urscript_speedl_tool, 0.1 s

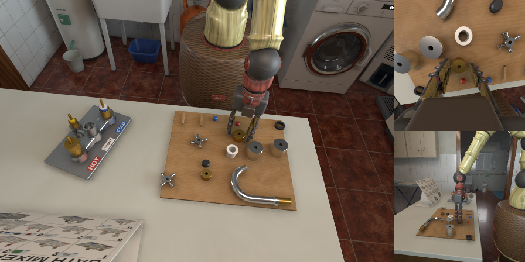R 178 637 484, 0 100 1, -97 0 24, 49. Camera 686, 4 80 60, 100 -5 0

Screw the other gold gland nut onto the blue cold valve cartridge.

speedl(in_tool([-0.001, -0.002, 0.021, 0.03, 0.00, 0.00]), a=5)
rq_move(160)
